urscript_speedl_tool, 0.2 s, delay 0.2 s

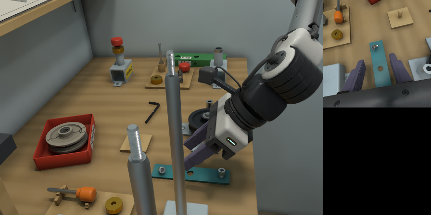R 21 364 424, -68 72 14, 21 0 98, 47. Base. Camera 421, -4 52 85, 100 8 0

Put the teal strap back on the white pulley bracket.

speedl(in_tool([-0.056, 0.001, 0.059, 0.00, 0.00, 0.00]), a=5)
rq_move(145)
set_base([0.000, 0.000, 0.00])
